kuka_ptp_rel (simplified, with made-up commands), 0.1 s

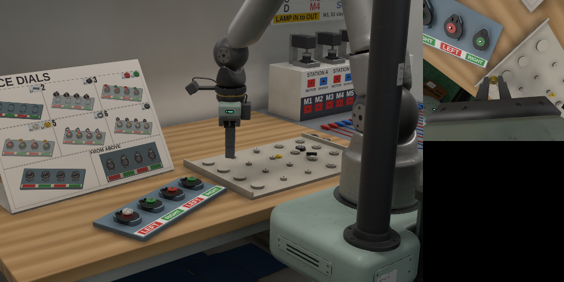R joints 13 17 28 132 -15 34 -23, 394 80 92, 1 0 -100, 76 -65 1, 19. Torso joints 509. Base. Camera -608 863 507, 77 -56 -29, -59 -81 0

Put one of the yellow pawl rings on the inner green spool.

PTP_REL {A1 -2.76, A2 0.58, A3 0.56, A4 -1.09, A5 0.22, A6 0.74, A7 3.22}
GRIP(10.7)
